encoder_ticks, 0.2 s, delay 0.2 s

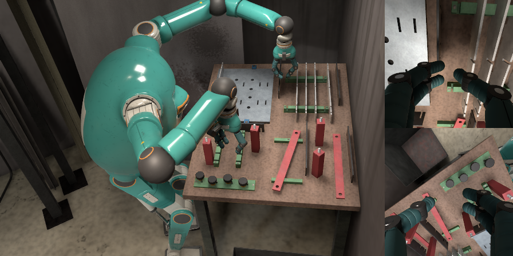R joints 25 111 18 131 -61 93 99, 310 -322 258, 0 0 -100, -68 73 0, 39, tips 0 -29 146, 12 27 147, -12 27 147. L joints 106 50 -84 72 -82 82 29, 601 165 119, 1 -1 -100, 96 -27 1, 12, tips 0 15 145, 12 -14 146, -12 -14 146. Torso joints 434. Base. Camera 251 -1259 1267, -4 72 -69, 99 -9 -14
2328,3309,2253,3543,1357,3103,3173,39,0,-29,146,12,27,147,-12,27,147,3258,2615,1090,2868,1118,2978,2377,12,0,15,145,12,-14,146,-12,-14,146,434,0,0,2048

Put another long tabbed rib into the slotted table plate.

2328,3309,2254,3544,1358,3103,3174,39,0,-29,146,12,28,147,-12,28,147,3238,2500,1090,2658,1102,2951,2283,12,0,15,145,12,-14,146,-12,-14,146,434,0,0,2048
